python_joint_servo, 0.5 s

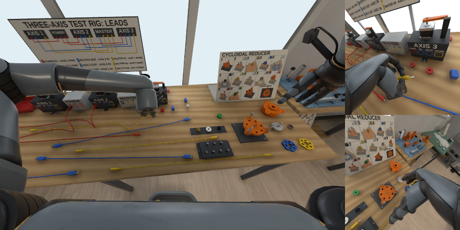R joints 65 124 -54 117 -84 84 -98, 419 -401 285, -1 25 -97, 41 -88 -23, 96, tips 17 -13 122, 29 106 123, 6 107 125, -18 107 121. L joints 89 60 -95 112 -119 77 -45, 520 122 69, 12 -24 -96, -60 -79 12, 0, tips 17 -35 107, 25 -55 109, 6 -45 64, -13 -42 57. Torso joints 650. Base. Camera 126 1 558, 62 0 -78, 1 -100 0
right.servo_j([1.130, 2.171, -0.947, 2.042, -1.465, 1.464, -1.704])
right.gripper.move(0.096)
right.move_thumb(0.017, -0.013, 0.122)
right.move_index(0.029, 0.106, 0.123)
right.move_middle(0.006, 0.107, 0.125)
right.move_ring(-0.018, 0.107, 0.121)
left.servo_j([1.553, 1.050, -1.661, 1.948, -2.085, 1.343, -0.781])
left.gripper.move(0.000)
left.move_thumb(0.017, -0.035, 0.107)
left.move_index(0.025, -0.055, 0.109)
left.move_middle(0.006, -0.045, 0.064)
left.move_ring(-0.013, -0.042, 0.057)
torso.move(0.650)
base.move(0.000, 0.000, 0.000)

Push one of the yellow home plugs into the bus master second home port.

right.servo_j([1.129, 2.171, -0.947, 2.043, -1.466, 1.463, -1.703])
left.servo_j([1.524, 1.091, -1.632, 1.832, -1.869, 1.541, -0.461])
left.move_thumb(0.019, -0.046, 0.102)
left.move_index(0.024, -0.045, 0.103)
left.move_middle(0.006, -0.045, 0.063)
